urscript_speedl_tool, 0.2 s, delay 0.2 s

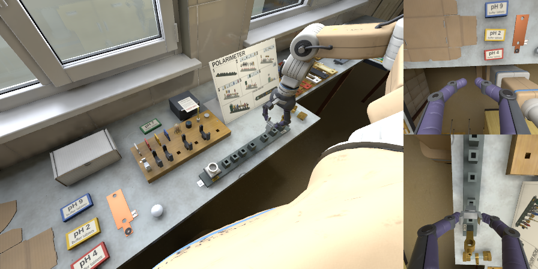R 281 511 474, -1 100 0, -58 0 82, 34, tips 0 -25 145, 0 25 146. L -418 402 -55, 1 100 -1, 82 0 58, 14, tips 0 16 146, 0 -15 147. Base. Head -35 51. Camera 651, 0 78 62, 100 0 0

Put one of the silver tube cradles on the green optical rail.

speedl(in_tool([0.000, 0.000, 0.014, 0.00, 0.00, 0.00]), a=5) # right
rq_move(217) # right
set_thumb([0.000, 0.000, 0.000]) # right
set_index([0.000, 0.000, 0.000]) # right
speedl(in_tool([0.000, 0.000, 0.000, 0.00, 0.00, 0.00]), a=5) # left
rq_move(226) # left
set_thumb([0.000, 0.000, 0.000]) # left
set_index([0.000, 0.000, 0.000]) # left
set_base([0.000, 0.000, 0.00])
set_head([0.00, 0.00])
